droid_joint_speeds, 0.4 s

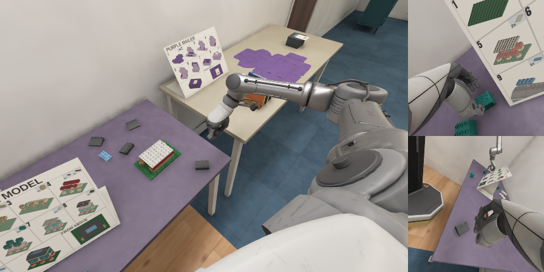R joints 31 68 -41 98 107 -67 -70, 540 -377 164, 0 0 -100, 0 100 0, 0, tips 25 65 94, 24 59 110, 6 44 69, -10 40 64. L joints 44 86 -90 88 -148 14 -101, 492 577 72, 0 -1 -100, -98 -20 0, 43, tips 14 -21 134, 25 -80 135, 7 -81 136, -11 -43 72. Torso joints 820. Base. Camera 121 -42 776, 55 -36 -75, -54 -84 0

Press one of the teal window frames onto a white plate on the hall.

[0.00, -0.01, 0.00, -0.01, -0.01, 0.00, -0.01, 1.00, 0.000, 0.003, 0.000, 0.000, 0.000, 0.000, 0.000, 0.000, 0.000, 0.000, 0.000, 0.000, -0.15, -0.07, 0.15, -0.07, -0.10, 0.00, 0.01, 0.59, 0.000, 0.000, 0.000, 0.000, 0.000, 0.000, 0.000, 0.000, 0.000, 0.000, 0.000, 0.000, 0.006, 0.000, 0.000, 0.000]
